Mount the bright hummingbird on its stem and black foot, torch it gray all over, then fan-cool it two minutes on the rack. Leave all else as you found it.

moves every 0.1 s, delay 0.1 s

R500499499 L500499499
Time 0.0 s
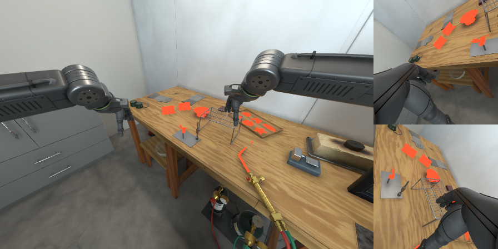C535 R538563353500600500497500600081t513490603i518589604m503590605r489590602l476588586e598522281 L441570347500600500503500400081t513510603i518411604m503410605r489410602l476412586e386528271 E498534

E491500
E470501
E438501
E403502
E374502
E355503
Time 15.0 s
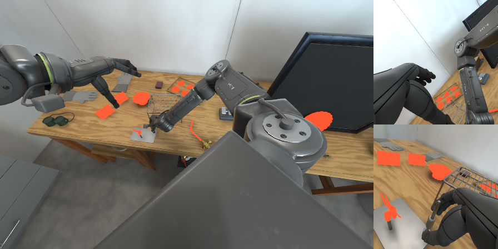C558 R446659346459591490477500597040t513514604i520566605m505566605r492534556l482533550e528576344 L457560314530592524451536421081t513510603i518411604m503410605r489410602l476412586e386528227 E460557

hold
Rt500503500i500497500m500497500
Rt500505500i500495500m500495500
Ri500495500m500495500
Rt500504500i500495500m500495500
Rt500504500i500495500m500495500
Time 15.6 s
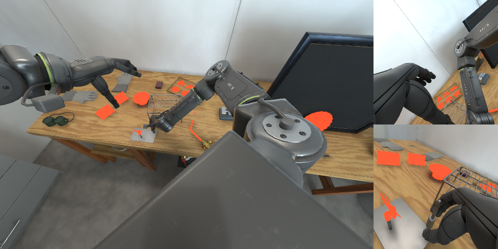C558 R446660346459591490477500597031t513518604i520561605m505561605r492534556l482533550e528576344 L457560314530592524451536421081t513510603i518411604m503410605r489410602l476412586e386528227 E460557

Rt500504500i500495500m500495500
Rt500504500i500495500m500495500
Rt500504500i500494500m500495500
Rt500504500i500494500m500495500
Rt500504500i500494500m500495500
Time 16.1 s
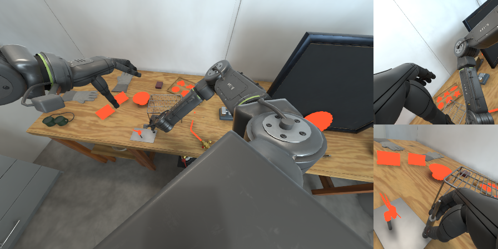C558 R446660346459591490477500597015t513524604i520551606m505552605r492534556l482533550e528576344 L457560314530592524451536421081t513510603i518411604m503410605r489410602l476412586e386528227 E460557

Rt500504500i500494500m500495500
Rt500504500i500494500m500495500
Rt499500500i500499500m500495500
hold
Rt500507498i499495498m500498498l500500499
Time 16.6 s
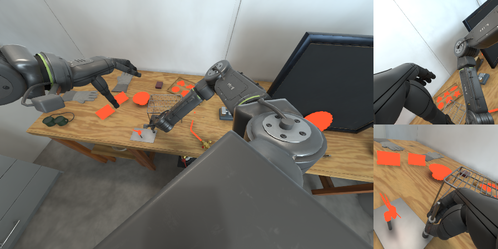C558 R446660346459591490477500597009t513525605i521547606m505546606r492534556l482533550e528576344 L457560314530592524451536421081t513510603i518411604m503410605r489410602l476412586e386528227 E460557

Rt501514496i498492497m500497497r500500498l500500498
Rl501500498
Rt502511497i498494498m500496498r500500497l501500498
Rl501501498
Ri499493498r500500498
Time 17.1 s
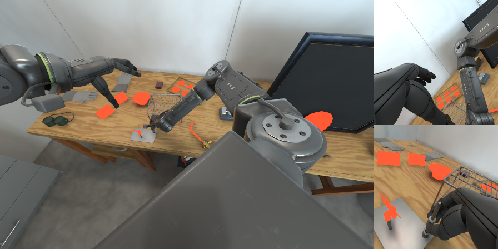C558 R446660346459591490477500597007t512527604i520547606m505547605r492534553l482533548e528576344 L457560314530592524451536421081t513510603i518411604m503410605r489410602l476412586e386528227 E460557

Rt502511497r500500498l500500498
Rt502512497m499495498r500500498l500500498
Rr500500498
Rr500500498l500500498
R501495499t503512496i497492497m500494497r500501498
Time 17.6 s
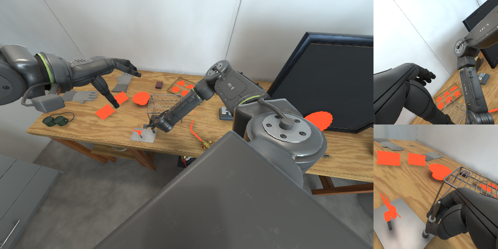C558 R446660346459591490477500597007t512527605i521546606m505547605r492533550l482534545e528576344 L457560314530592524451536421081t513510603i518411604m503410605r489410602l476412586e386528227 E460557

R501489499l500501498
R500479499t503513496
R500469499r499501499
R500457499e508475506
R501446499t503514495i498490496e511467507
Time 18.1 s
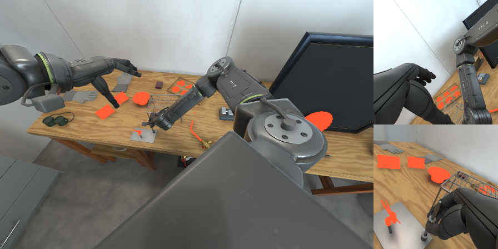C558 R446653346459591490477500597007t513527605i520547606m505546605r492535548l482535543e530573345 L457560314530592524451536421081t513510603i518411604m503410605r489410602l476412586e386528227 E460557

R503439500r500501499e514461507
R506438502
R514445509500504500500
R524457517500510500500
R537471528500515500500e535484498
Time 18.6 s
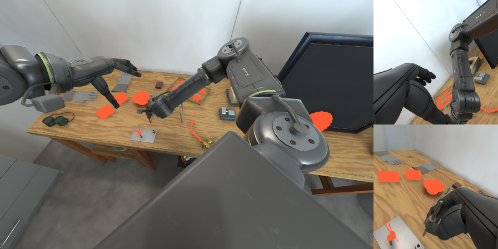C558 R449632348459591491479500598006t513527604i521546606m505546605r492536547l482535543e536560347 L457560314530592524451536421081t513510603i518411604m503410605r489410602l476412586e386528227 E460557

R547483535500519500500e540489496
R553491541500521500500e542492494
R556495542500522500500e541498491
R557497543500523500500e541499490
R557496543500523500500e537499489
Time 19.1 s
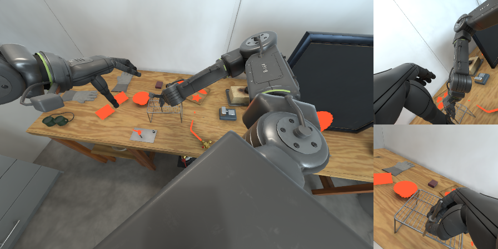C558 R468626364457590503507500600006t513527604i521546606m505546605r492536547l482535543e554556344 L457560314530592524451536421081t513510603i518411604m503410605r489410602l476412586e386528227 E460557

R557497543500523500500e533498489
R556496543500523500500
R556497544500523500500
R556496544500523500500
R557496543500523499500
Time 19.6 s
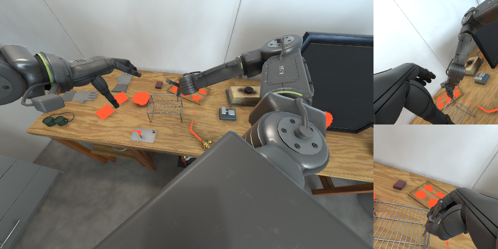C558 R488625380459590514533501594006t513527604i521546606m505546605r492536547l482535543e565555341 L457560314530592524451536421081t513510603i518411604m503410605r489410602l476412586e386528227 E460557

R557496542501522499500
R558497538501522499500e518498491
R560497534501522500500
R563499526500522500500
R566500519500521500500
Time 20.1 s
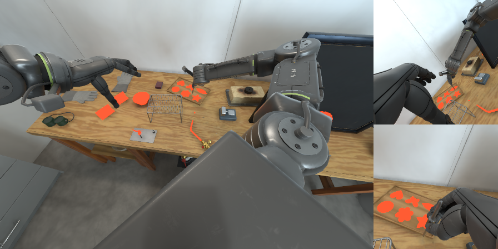C558 R510624396465590525559500581006t513527604i521546606m505546605r492536547l482535543e573555336 L457560314530592524451536421081t513510603i518411604m503410605r489410602l476412586e386528227 E460557

R569501513500520500500
R571501510501520500500
R572501508501520499500
R572501508500520499500
R571502508500520499500
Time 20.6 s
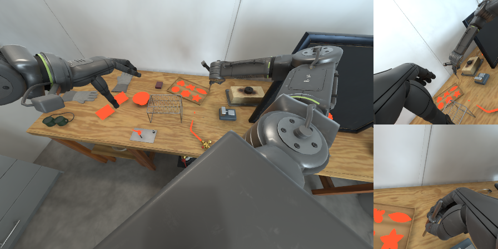C558 R537625402473590533578500562006t513527604i521546606m505546605r492536547l482535543e583556329 L457560314530592524451536421081t513510603i518411604m503410605r489410602l476412586e385528227 E460557

R571502508500520500500
R571502508500520500500
R571501508500520500500
R571501508500520499500
R571501507501520499500
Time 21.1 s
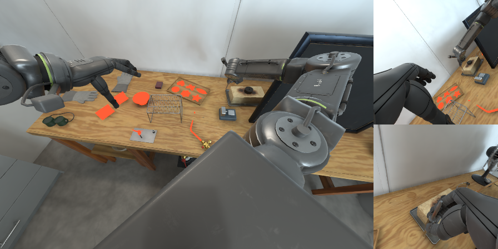C558 R564626406483591538592501540006t513527604i521546606m505546605r492536547l482535543e590557323 L457560314530592524451536421081t513510603i518411604m503410605r489410602l476412586e385528227 E460557

R571501508501520499500
R571501508501520500500
R571501508500520500500
R568502508500519500500
R553507506500515499500
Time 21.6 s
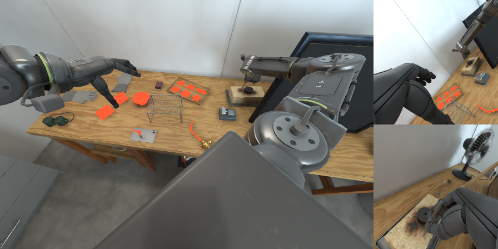C558 R592628410493591542599501514006t513527604i521546606m505546605r492536547l482535543e591557322 L457560314530592524451536421081t513510603i518411604m503410605r489410602l476412586e385528227 E460557

R535512503501510499500
R518511501
R508507499t504514496i497489496m500495498
hold
hold
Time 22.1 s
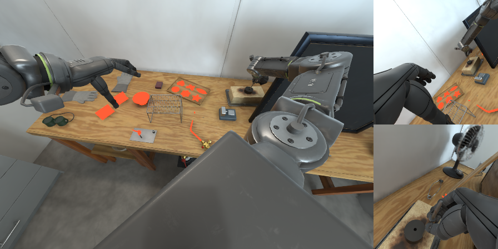C558 R604631412498590543600500503007t513527604i521546606m505546605r492536547l482535543e588558324 L457560314530592524451536421081t513510603i518411604m503410605r489410602l476412586e385528227 E460557

hold
hold
hold
R499499498
hold
hold
R499498498
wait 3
R501500503499500499500
R503502508498500498500
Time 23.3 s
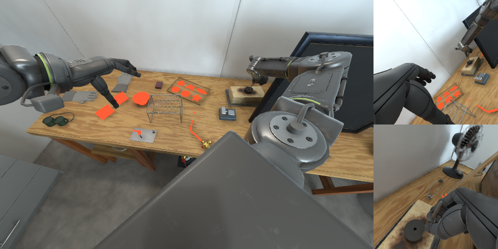C558 R603632412499590543600500503007t514527605i521546606m506546605r492536547l482535543e588558325 L457560314530592524451536421081t513510603i518411604m503410605r489410602l476412586e385528227 E460557

R505504516496500497500
R507506521495501496500
R506508519
R504509514497500497500
R502508507
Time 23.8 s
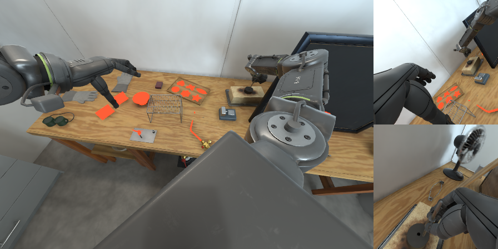C558 R605634417502592538600497503007t514527605i521546606m506546605r492536547l482535543e580560332 L457560314530592524451536421081t513510603i518411604m503410605r489410602l476412586e385528227 E460557

R501506502500500499500
R500504499
hold
hold
hold
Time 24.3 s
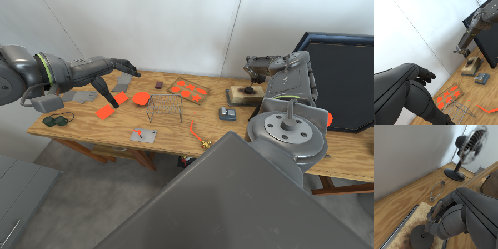C558 R606637419503593537600495503007t514527605i521546606m506546605r492536547l482535543e575563335 L457560314530592524451536421081t513510603i518411604m503410605r489410602l476412586e385528227 E460557

hold
R500498498
hold
hold
R501497498
hold
Rt502514495i497489495m499496498
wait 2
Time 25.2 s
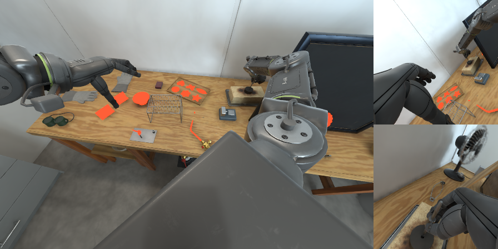C558 R606637419503593537600495503006t513527604i521546606m505546605r492536547l482535543e575563334 L457560314530592524451536421081t513510603i518411604m503410605r489410602l476412586e385528227 E460557

R499500498
R499502498
R499503498
R500504498
R500505498
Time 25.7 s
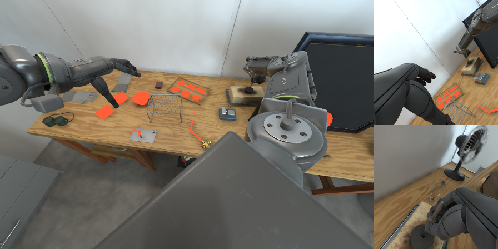C558 R606638420503593537600495503006t513527604i521546606m505546605r492536547l482535543e575564335 L457560314530592524451536421081t513510603i518411604m503410605r489410602l476412586e385528227 E460557

R500506498
R499506498
R499505498
R499505498
R500505498
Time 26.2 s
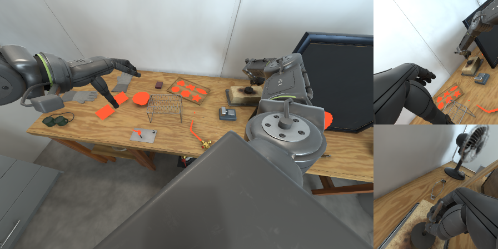C558 R606640419503593537600495503006t513527604i521546606m505546605r492536547l482535543e573565335 L457560314530592524451536421081t513510603i518411604m503410605r489410602l476412586e385528227 E460557

R500505498
R500505498
R499504498
hold
hold
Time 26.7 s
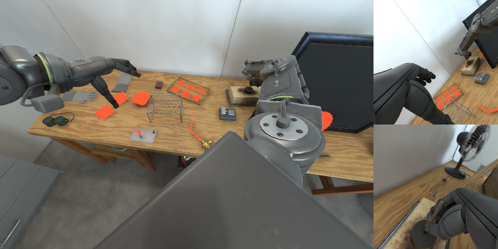C558 R606643420503593537600496503006t513527604i521546606m505546605r492536547l482535543e571567336 L457560314530592524451536421081t513510603i518411604m503410605r489410602l476412586e385528227 E460557

R500498498
hold
hold
hold
hold
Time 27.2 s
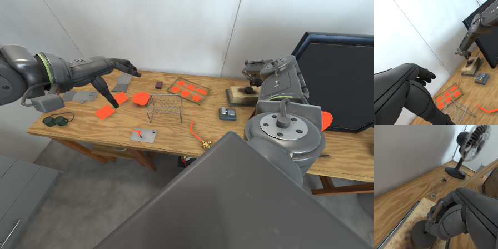C558 R606643420503593537600495503006t513527604i521546606m505546605r492536547l482535543e571567336 L457560314530592524451536421081t513510603i518411604m503410605r489410602l476412586e385528227 E460557

hold
Rt503512497m500497499
R500499498t502506499i499495499m500499500
Rt500499500i500501500m500501500
hold
Rt500498500i499501500m500502500
Rt500498500i500502500m500503500
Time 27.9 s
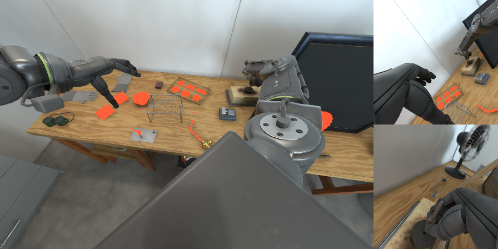C558 R606643420503593537600495503009t513525605i521548606m505547605r492536547l482535543e571568336 L457560314530592524451536421081t513510603i518411604m503410605r489410602l476412586e385528227 E460557

Rt500496500i500504500m500504500
Rt500492500i500512499m500511500r500500503l500500502
Rt500489500i499514499m500514500r500499503l500499503
Rt500493500r500498506l500498505
Rt500497500r500500503l500499503
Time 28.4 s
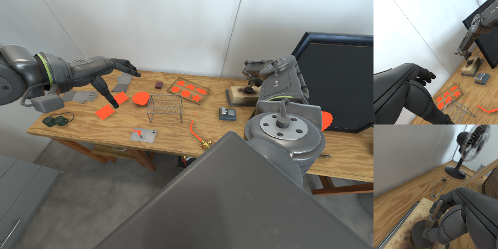C558 R606643420503593537600495503034t513515605i520562605m505562605r492534551l482533546e571568336 L457560314530592524451536421081t513510603i518411604m503410605r489410602l476412586e385528227 E460557

Rm501502500r500500503l500500503
hold
Rr500500502
Rl501500501
Rr500500501
Rr500499501
hold
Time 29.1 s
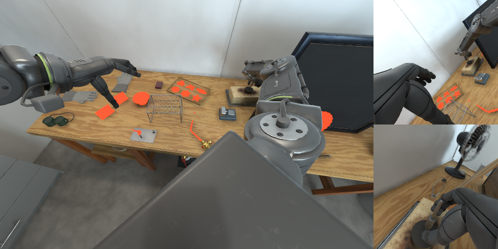C558 R606643420503593537600495503037t512514605i520563605m506564605r492535555l482533549e571568336 L457560314530592524451536421081t513510603i518411604m503410605r489410602l476412586e385528227 E460557

hold
R499491498
R499482498
R500469497
R499460497
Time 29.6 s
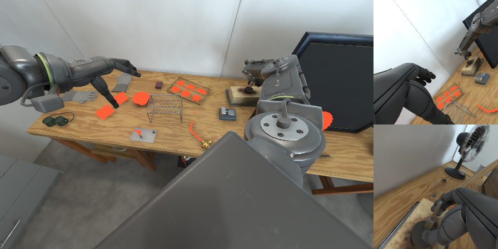C558 R606641420503593537600495503037t512514605i520563605m506564605r492534555l482533549e573566335 L457560314530592524451536421081t513510603i518411604m503410605r489410602l476412586e385528227 E460557

R496456497
R489458496500498500500
R474468493501495501500
R458479490501491501500
R444488488502488502500
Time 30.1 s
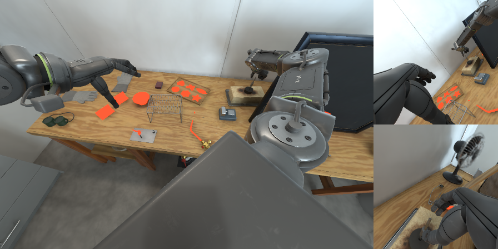C558 R603627419503593537600496504037t512514605i520563605m506564605r492534555l482533549e581559331 L457560314530592524451536421081t513510603i518411604m503410605r489410602l476412586e385528227 E460557

R436494486502486502500
R432498485502485503500
R430500484502484503500
R429501484501484503500
R429501484501485503500
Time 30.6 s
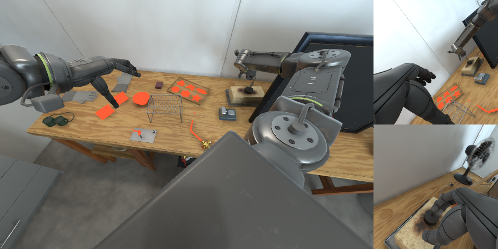C558 R580624414494592539598497521037t512514605i520563605m506564605r492534555l482533549e586557326 L457560314530592524451536421081t513510603i518411604m503410605r489410602l476412586e385528227 E460557

R428501485501485503500
R429501485501485502500
R429501485502485502500
R429501484502485502500e484499515
R429501484502485503500
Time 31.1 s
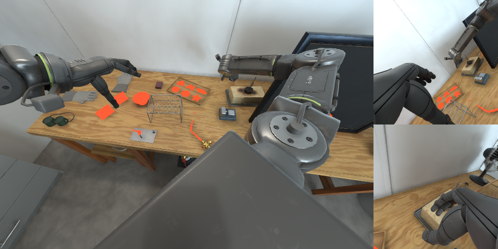C558 R550625409483591539591499542037t513514605i520563605m506564605r492534555l482533549e583557330 L457560314530592524451536421081t513510603i518411604m503410605r489410602l476412586e385528227 E460557

R429500485501485503500
R430500485501485503500
R430500485501485502500
R431501482502485502500
R433502479502485503500e471500517
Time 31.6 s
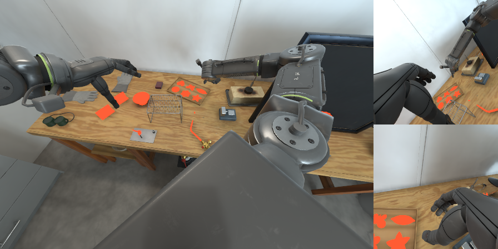C558 R526625404474589536582501557037t513514605i520563605m506564605r492534555l482533549e576558335 L457560314530592524451536421081t513510603i518411604m503410605r489410602l476412586e386528227 E460557

R435503473502484503500e474501514
R438504467502484503500e476503512
R441506461501483503500e476504511
R442507458501483503500
R443507457502483503500
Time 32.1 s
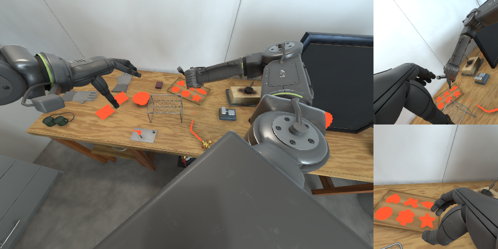C558 R499627392463587531567502574037t512514605i520563605m506564605r492534555l482533549e564559341 L457560314530592524451536421081t513510603i518411604m503410605r489410602l476412586e386528227 E460557

R443507457502483502500
R443507457502484502500e466507511
R443507457502483502500
R443507456502483503500
R443507457501483503500
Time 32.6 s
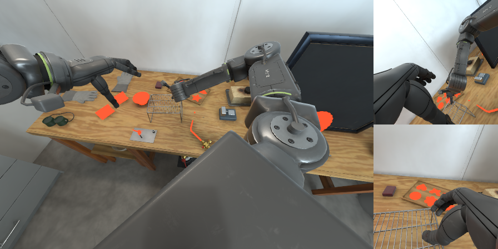C558 R479630378455586525551502586037t513514605i520563605m506564605r492534555l482533549e555561344 L457560314530592524451536421081t513510603i518411604m503410605r489410602l476412586e386528227 E460557

R443507456501484503500e456512505
R443508457501484503500e454510504
R442507457502484503500e453510502
R443508457502483503500e453513499
R444510456502484503500e453513497
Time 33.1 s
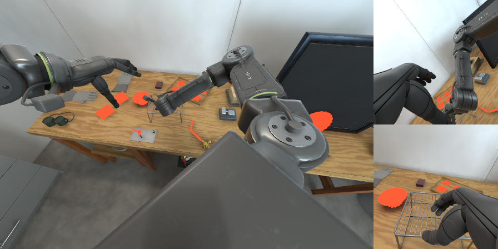C558 R457633361448584516532501595037t513514605i520563605m506564605r492534555l482533549e539565346 L457560314530592524451536421081t513510603i518411604m503410605r489410602l476412586e386528227 E460557

R446513456502485502500e452515494
R450520454e448521489
R455525455500494501500e449525485
R463526460e455525483
R472522467e464521484
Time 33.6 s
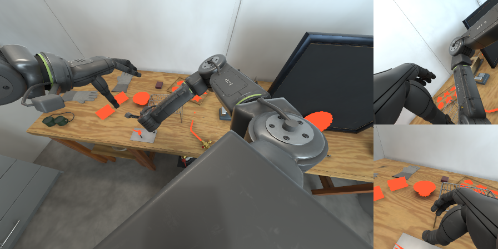C558 R436639345444582509515500599037t512514605i520563605m506564605r492534555l482533549e520572344 L457560314530592524451536421081t513510603i518411604m503410605r489410602l476412586e386528227 E460557

R483515478
hold
hold
hold
hold
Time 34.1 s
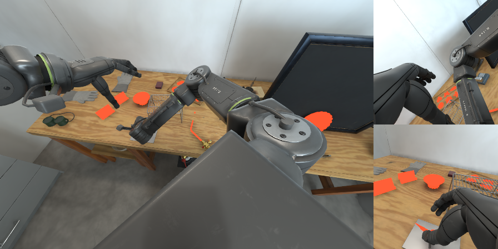C558 R429645336443582508514500599037t512514605i520563605m506564605r492534555l482533549e511578340 L457560314530592524451536421081t513510603i518411604m503410605r489410602l476412586e386528227 E460557

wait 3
R501500500
R502500501
hold
R501500500
hold
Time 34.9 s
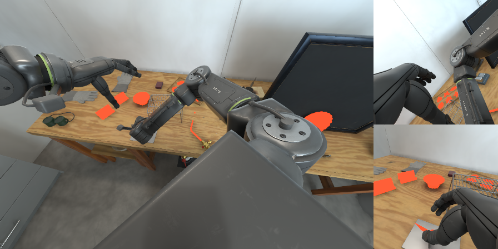C558 R429646337443582508514500599037t512514605i520563605m506564605r492534555l482533549e511578340 L457560314530592524451536421081t513510603i518411604m503410605r489410602l476412586e386528227 E460557

hold
R501503499
R501508499
R502514499
R502519500
R502521500
R501522500
